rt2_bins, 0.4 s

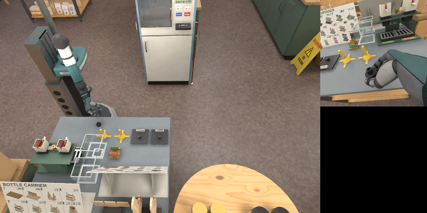R 338 -381 850, 74 -11 -66, -33 -92 -23, 18, tips 15 23 124, 15 69 125, 7 44 63. Base. Camera 897 -1345 2067, -6 64 -76, 100 4 -5

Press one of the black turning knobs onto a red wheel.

0 139 123 153 177 158 137 246 128 128 128 128 128 128 128 128 128 128 128 128
